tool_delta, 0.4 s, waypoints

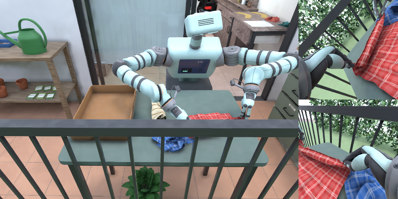R 172 581 601, 62 78 6, 27 -14 -95, 0, tips 14 43 101, 19 48 106, 5 44 105. L 407 579 643, -12 97 -23, 27 25 93, 0, tips 9 -45 102, 17 -34 102, 2 -45 109. Base. Camera 1468, -1 59 81, 100 2 0

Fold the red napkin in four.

R486499516500500500500t502519488i497478489m499493495 L497503521503499500500t508473484i497516491m504518490 B500500500
